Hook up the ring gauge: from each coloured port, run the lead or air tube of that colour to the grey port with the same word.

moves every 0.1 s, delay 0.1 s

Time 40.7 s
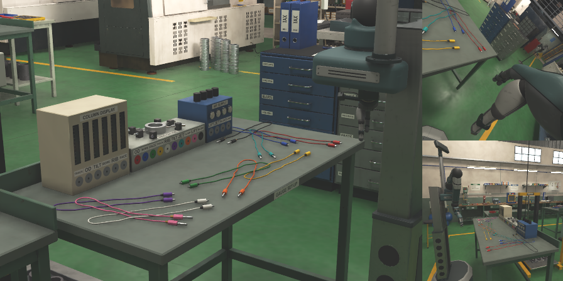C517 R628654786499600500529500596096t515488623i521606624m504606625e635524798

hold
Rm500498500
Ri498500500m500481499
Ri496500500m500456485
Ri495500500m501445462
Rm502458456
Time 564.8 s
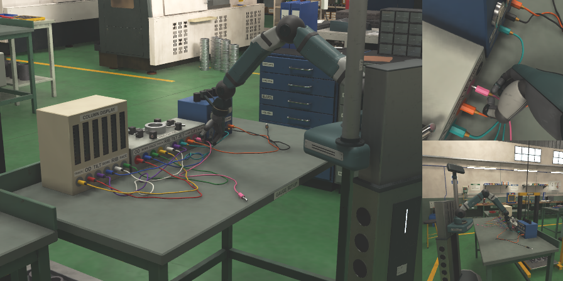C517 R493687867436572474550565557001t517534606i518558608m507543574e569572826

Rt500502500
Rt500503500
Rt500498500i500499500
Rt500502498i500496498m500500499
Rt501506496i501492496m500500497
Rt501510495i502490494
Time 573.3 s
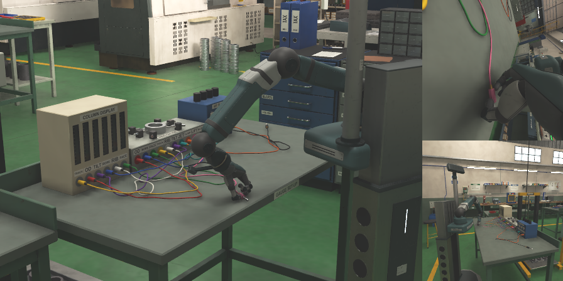C517 R526695740535590475558500582012t517528606i517567607m507543575e556589756

Rt500501500
Rt500502500i500496501
Rt500503500i500496501
Rt500503500
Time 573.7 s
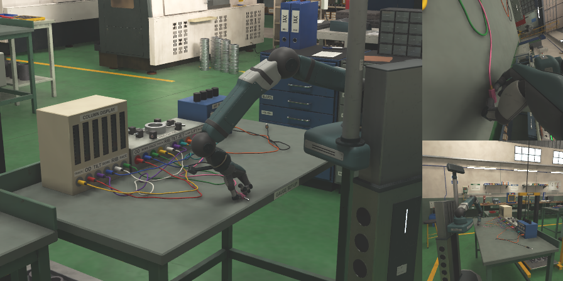C517 R526695740535590475558500582008t517530606i518563607m507543575e556589756

Rt500503500i500496501
Rt500503500
Ri500496501
Rt501502499i500497500m500500499
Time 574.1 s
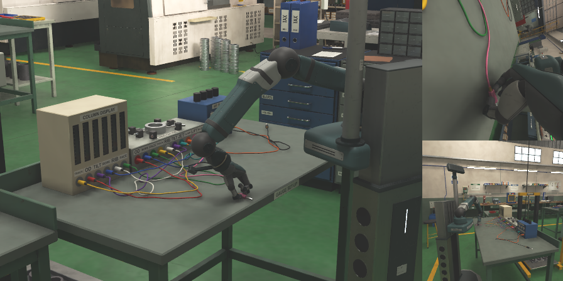C517 R526695740535590475558500582004t517533606i518560607m507543575e556589756

Rt502512494i502489495m500500497
Rt503520488i504482489
Rt504522486i505481487m500500497
Rt504523485i505479486m500500497
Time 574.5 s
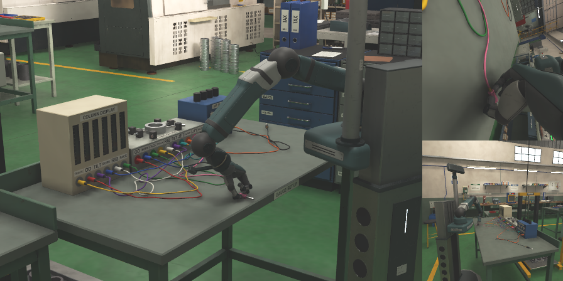C517 R526695740535590475558500582002t517534606i518559606m507544572e556589756

Rm500500497
Rt504523485m500500497
Rm500500497
hold
R500500501m500500497
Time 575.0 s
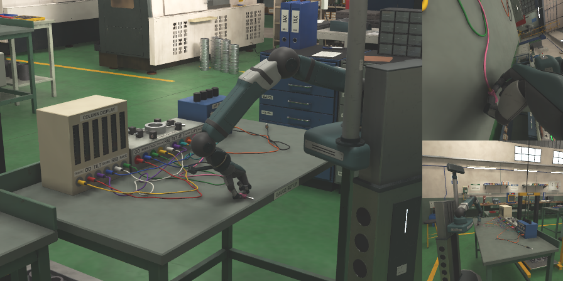C517 R526695740535590475558500582001t517535606i518559607m507544567e556589756

R500487501
R499470501499499499500t504523484m500500497
R499457503495496499500t503520486i504481488
R497451506490492499500t502516490i503485491m500501497
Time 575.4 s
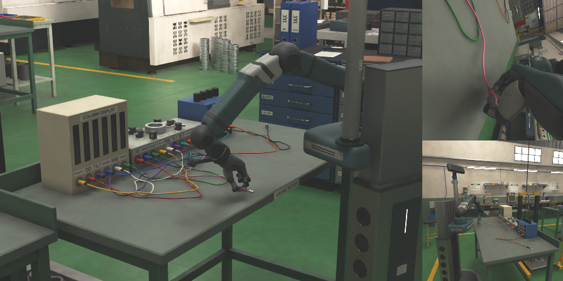C517 R526686740536589474557501582001t517535607i518559607m507544564e558585757

R493451509483487499500t502517489
R490455512478481499500t503519487i504482488m500501499
R489462515475478500500t503521485i503480486
R488469516475476501500t504523484i504479485
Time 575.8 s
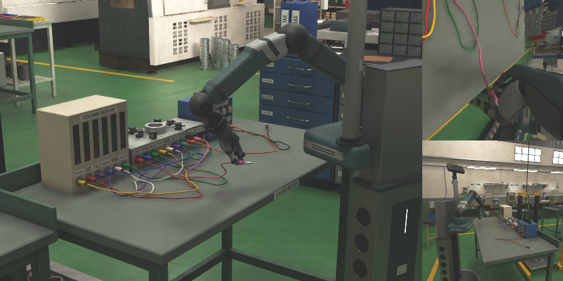C517 R523666744544580460537525589002t517535606i519559607m507545562e564571764

R487477517476475502500
R486485519477474502500
R486493521478473503500t504523483
R485498522479472505500
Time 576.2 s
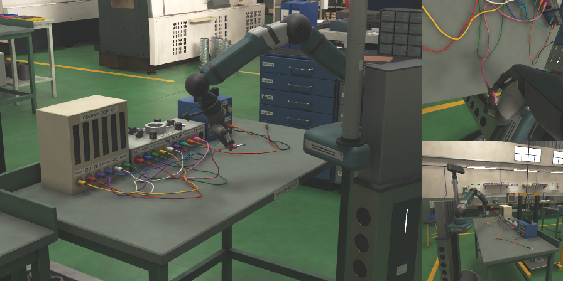C517 R517656752559566453503556583002t517535607i519559607m507545562e566565772

R485500522481472506500
R486500522483471507500
R487500522484470507500
R488500523485469507500
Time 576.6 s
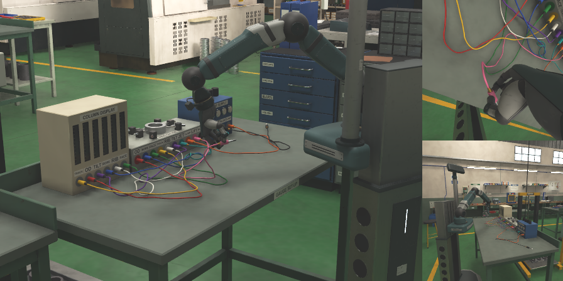C517 R511656762572560464466575557002t517535606i519559607m507545562e566564779

R488500523487468508500
R489499522488468508500
R491499522490468508500
R492499522491468509500
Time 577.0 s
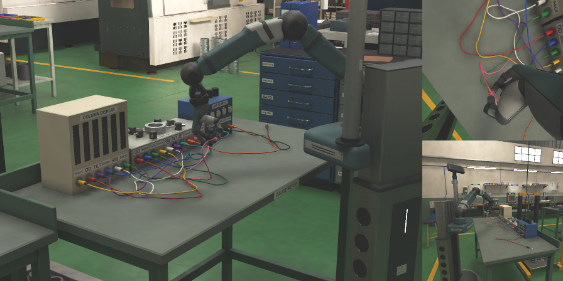C517 R507656773577563488439577519002t517535607i519559607m507545562e566564783

R493499523493467509500
R494498523494466509500
R495499524496466509500
R496499525497467509500
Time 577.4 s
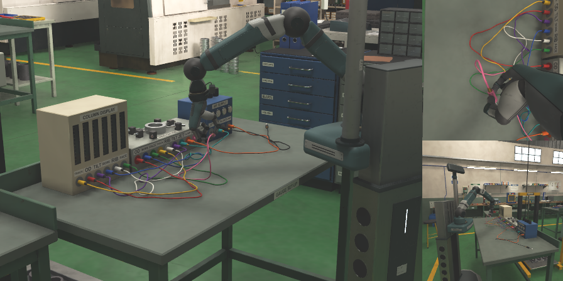C517 R503656784566573517430568478002t517535607i519559607m507545562e568561787

R496499527498467509500
R497501531500466509500t504522485i504480486
R498503538501466509500t503518488i503483489m500501499
R499504544503467509500t502514491i502486492m500501498
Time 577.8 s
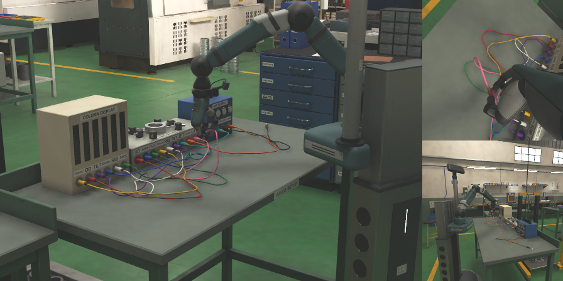C517 R500657798540581543442559444002t517535607i519559607m507545562e572557791

R501507548504472509500t502510493i502490494m500501499
R502509552505477508500
R503511554505483506500t503512493i500488493m500500501
R504512554505489504500t503515491i501486491
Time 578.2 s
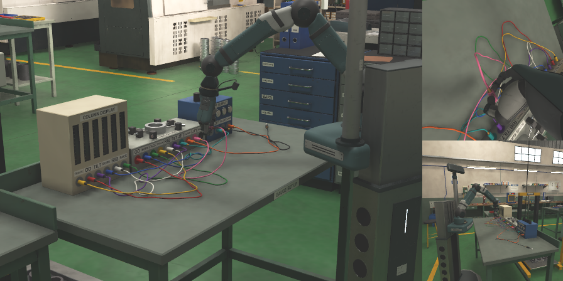C517 R500660820510581558460557428002t517535606i521558607m507546561e576554797

R507513554504494503500t503518490i500484490m500499501
R509513554504497502500t504519488i498483488m500499501
R511513553504499502500t505522486i503480486
R513513553504499502500i505480485
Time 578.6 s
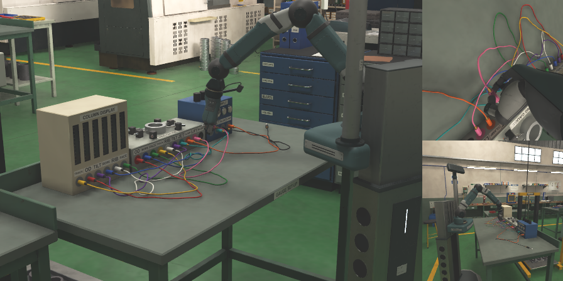C517 R502665843502578563464559428000t517536605i519558607m507545562e576556806

R517514552504499502500i504480485
R519514552504499502500
R520513551504499501500
R521514550504499501500
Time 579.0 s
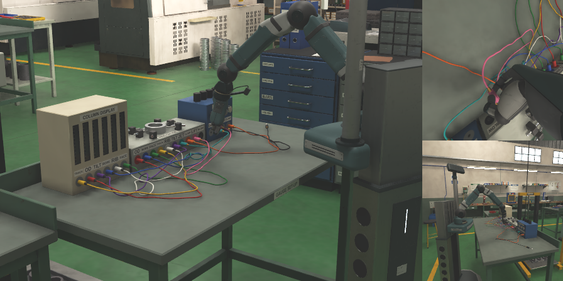C517 R509671865499574568463563431000t518536605i519558607m507545562e577559815

R521515548505499501500
R519517543
R507521533502500500500
R494525523
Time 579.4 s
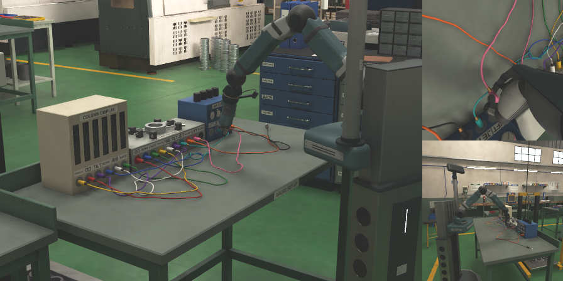C517 R517678884498570571464566434000t518536605i519558607m507545562e578563825

R487520516
R486512512t503523485i505478485
R491504507501500501500t503522486i505479486
Rt502518490i503482489m500501499
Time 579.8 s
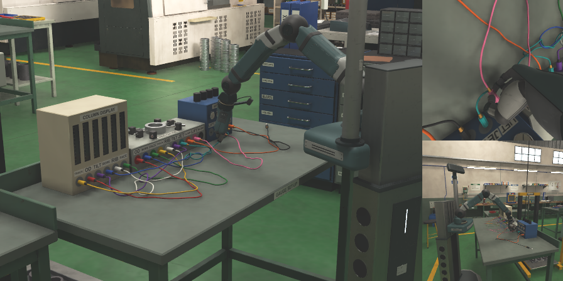C517 R512686891498570572464566435000t518537605i519558607m507545562e573572831

R500500500t502515493i503485492m500501498
Rt502511495i502489494m500501499
hold
Rm500499501
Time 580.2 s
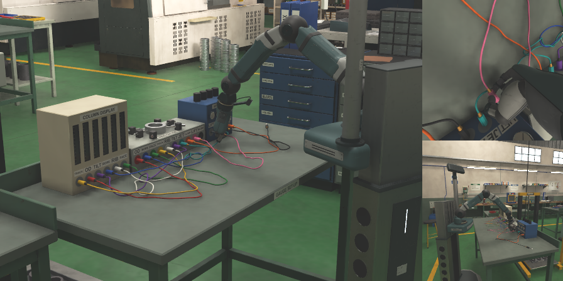C517 R511686891498569572463567435001t517536606i518558608m507546561e573572831

hold
R500500500498502499500
R499500500495506497500
R499500501494509496500
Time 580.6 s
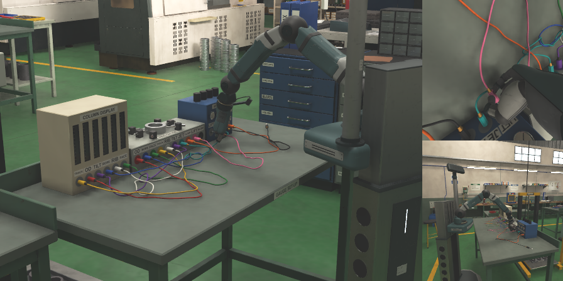C517 R511686891501571571462566435001t517536606i518558608m507545562e573573831

R499500501494510496500
R499501501495507496500
hold
R500500500
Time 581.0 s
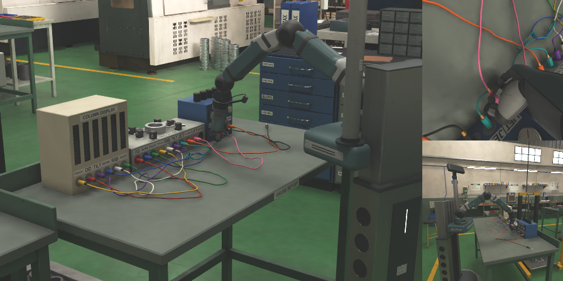C517 R511686891512576564459563434001t517536606i518558608m507545562e570577833

R501499500500501500500
hold
R500500500500500500500
hold
R499500501
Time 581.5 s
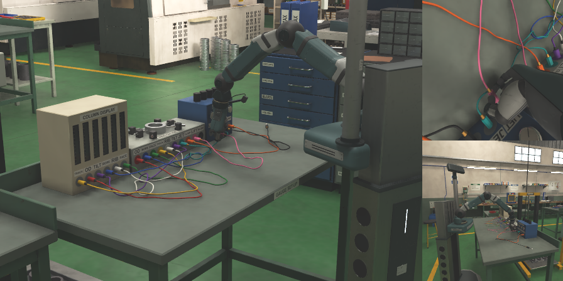C517 R511686891513576564458563434001t517536606i518558608m507545562e570577833

R496500502
R495500503
R494499504
R496499504
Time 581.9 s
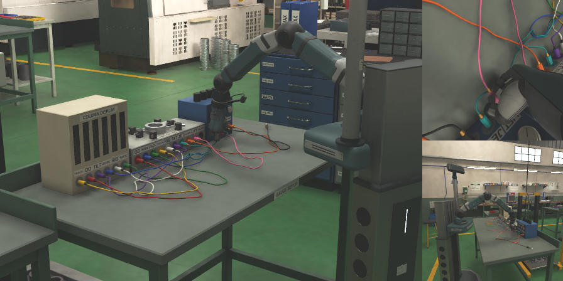C517 R510686892513576564458563434001t517536606i518558608m507545562e570578834

R498500502
hold
hold
R496500503501499501500
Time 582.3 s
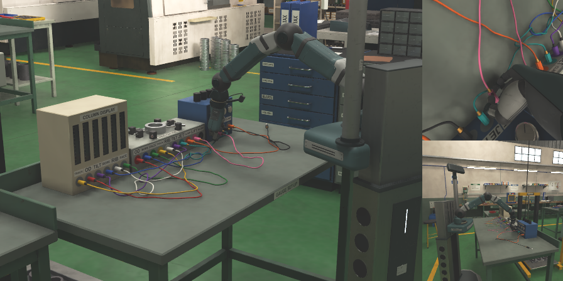C517 R509686893513576564458563434001t517536606i518558608m507545562e569579834

R492501506502498502500
R492500507
R492498508t502515492i503486492m500500501
R493498507t501517491i503484490
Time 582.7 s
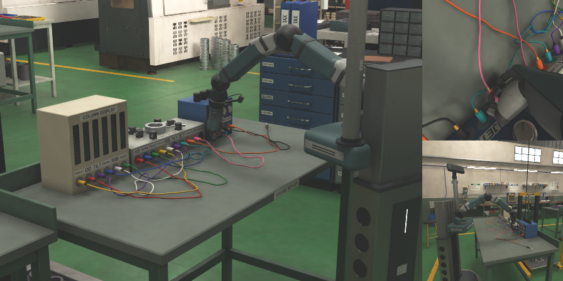C517 R507686894511575565459563434000t518536605i519558608m507545562e568581834

Rt502519489i504482488
Rt502521487i504480486
Rt503523485i505478484
Ri505477483
R499500501t501517490i503483489m500499503
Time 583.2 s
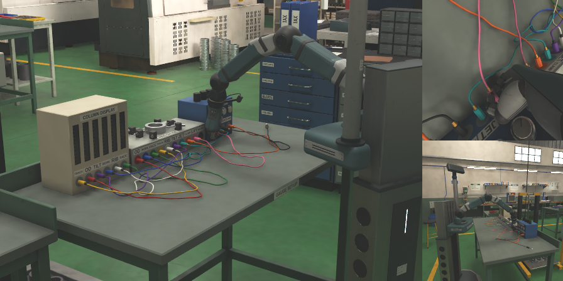C517 R506686895511575565459563434000t519537605i519558608m507545563e568582835

R500500500t500505497i501495496m500499506
R500499499t499495502i499504500m500497508
R500499499t499493502i499506500m500499508
R503500497i499505500m499500506
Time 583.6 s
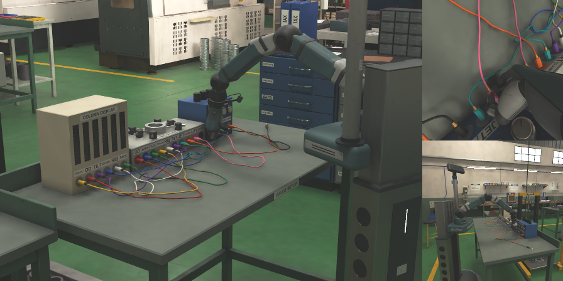C517 R506686895510575566458563435002t518534606i518560608m507542570e568581835

R507501495t500496500
R509501493t500500499
R508500493i500499500
R505500496i500499500
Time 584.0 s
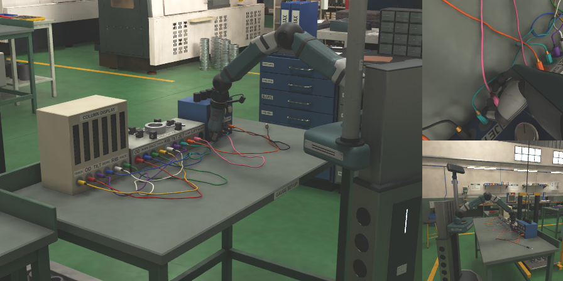C517 R509686893510575566458563435009t517530606i518564608m506543574e569579834

hold
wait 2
Rt500504500i500495500
hold
Rt500504500i501495500
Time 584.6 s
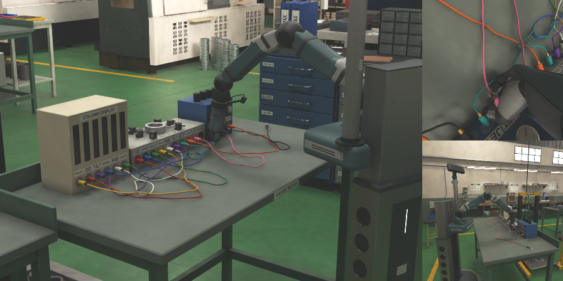C517 R509686892511575565458563435007t517531606i518563608m506543574e570577833

Ri501495500
Rt500502500
Rt500498500i500499500
Rt501503498i501495497m500500499
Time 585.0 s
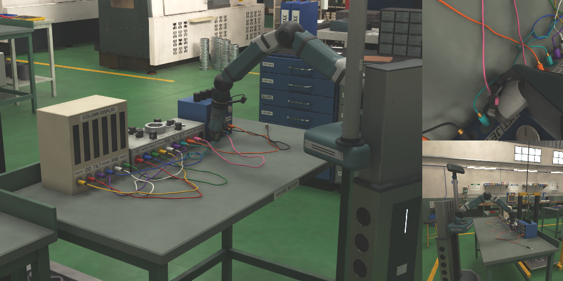C517 R509686892511575565458563435000t517535606i519557608m506543574e570578833

Rt500503500i500499500m500501500
Rt500503498i500496498m500500499
Rt501508496i501491496m500500497
R500500500t501511494i502488493
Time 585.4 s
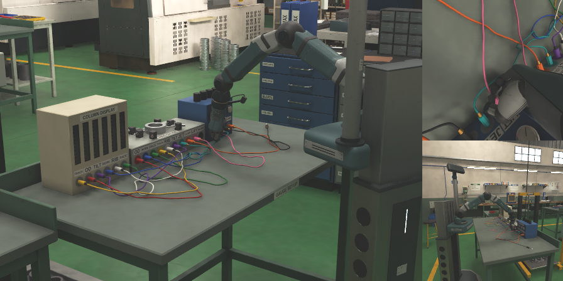C517 R509686892511575565458563435000t518537606i519555607m506543573e570578833

Rt501510495i502490494m500500497
R499500501t501508496i502492496m500500497
R496500503500499499500t500506497i500494497
R494500505t500505498i499495498m501500497
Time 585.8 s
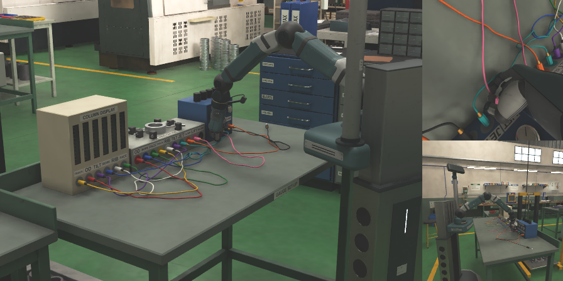C517 R509686892511575565459563434000t519538605i523553607m506543569e570578833

R492500506500500500500t499503499i497496498m501500497
R490500508m500500497
R488499510t498502499i500497499
R488498510m500501498
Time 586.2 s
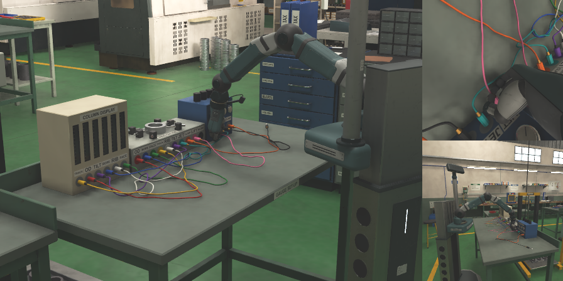C517 R508687893511575565460563434000t519537605i519553606m507543565e569580834

Rt499503499
Rm500501499
Rt499504499m500501499
hold
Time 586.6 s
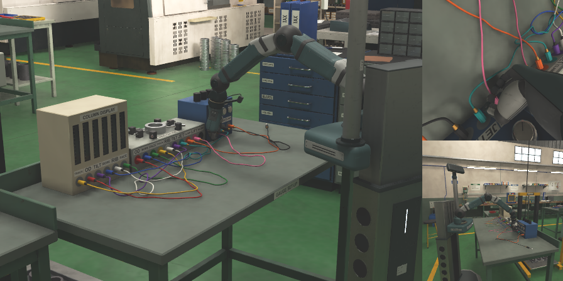C517 R506687894511575565459563434000t519537605i519553607m507545564e568581835

R497499503t499503499i500498499m500500501
R498500501500500500500t498498501i499504500m500499505
R500500500t498492501i498511501m500497506
R500500499t498491502i498512501m500499505
R501500498t499491502i499510501
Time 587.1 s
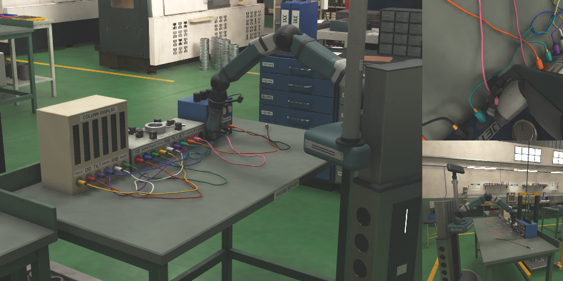C517 R506686894510575565459563434001t518534606i519557607m507543568e568581834

Rt500496500m500501505
Rt500499499i500501500
hold
hold
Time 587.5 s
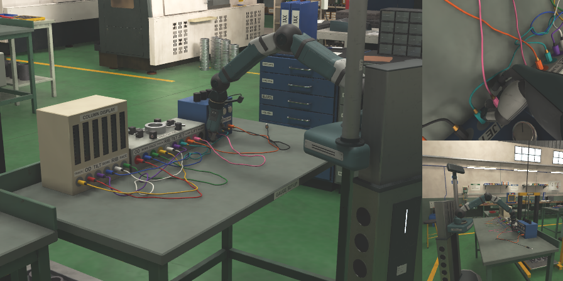C517 R507687894511575565459563434013t517527607i517567608m507543573e568580834

R501492492t500498500i500502500
R502483484
R510475479
R519472480500501501500
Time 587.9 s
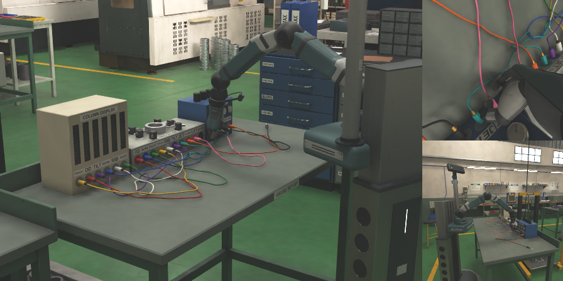C517 R507683890510575565459563434015t517526606i517568608m507544574e570577832

R528476494501509504500
R534483511502517507500
R536493526503524510500
R534500535503528513500
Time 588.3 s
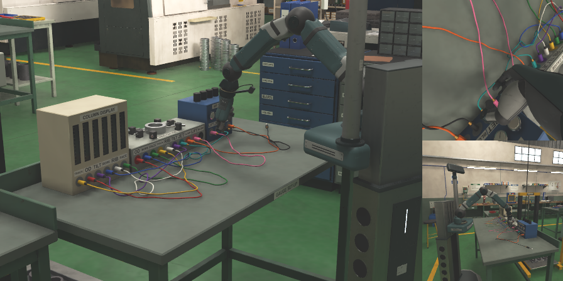C517 R518673887514575565447561441016t518525606i517568608m507544574e579564828

R533503539503529514500
R533503540504528514500
R532503542504526514500
R531503543504525514500
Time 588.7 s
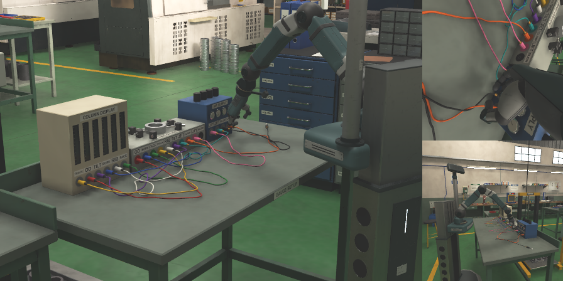C517 R533674903526576560417549473016t518525606i517568608m507544574e587561833

R528503545504524514500
R526502546504523514500
R525503547504521513500
R525502547504520513500
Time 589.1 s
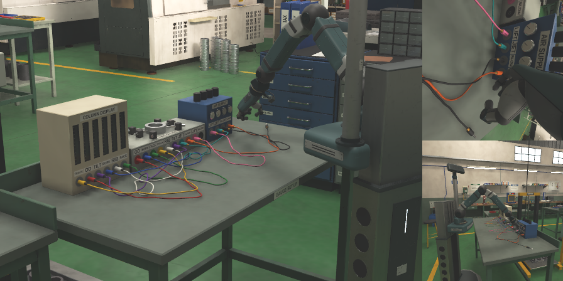C517 R545675921531579554405531508016t518525606i517568608m507544574e592564840

R526502546504519513500
R526504545504518513500
R525510540504516512500
R523517533504513510500
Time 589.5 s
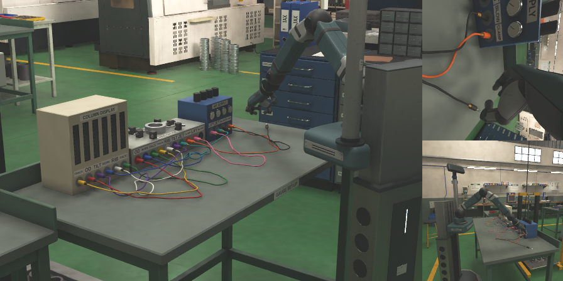C517 R556677941530582549408512538016t518525606i517568608m507544574e597569849

R515523521503508506500
R507525510502504503500
R502516503
hold
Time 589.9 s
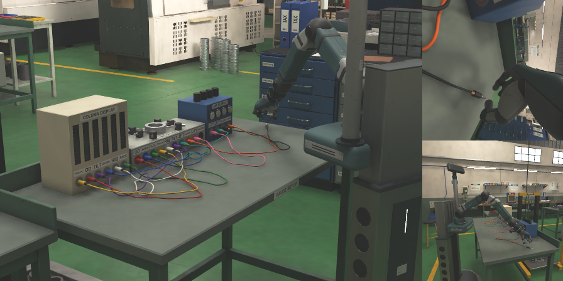C517 R562685951528583548414501550016t518525606i517568608m507544574e598578856

hold
hold
R500510501
R501518502
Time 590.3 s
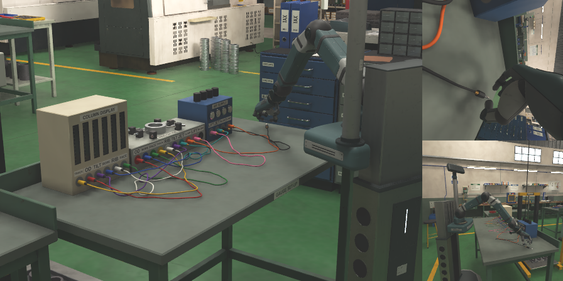C517 R562687951528583548414500550016t518525606i517568608m507544574e598579856

R501520501
R501517500
R500510500
hold
